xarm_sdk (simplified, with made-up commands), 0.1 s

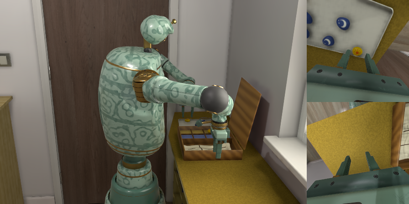R 369 -215 138, 0 1 -100, 0 100 1, 46. L 329 452 48, 0 0 -100, -100 1 0, 45. Base. Camera 55 -1457 808, 3 94 -33, 100 -3 0
right.set_servo_cartesian([369.1, -215.0, 137.6, 179.3, -0.1, 179.8])
right.set_gripper_position(354)
left.set_servo_cartesian([329.1, 452.0, 48.2, -180.0, -0.2, -90.3])
left.set_gripper_position(344)
base.move(0.0, 0.0, 0.0)

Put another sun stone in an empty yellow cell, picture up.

left.set_servo_cartesian([330.4, 453.0, 41.8, -180.0, 0.3, -90.3])
base.move(0.1, 0.1, 0.0)
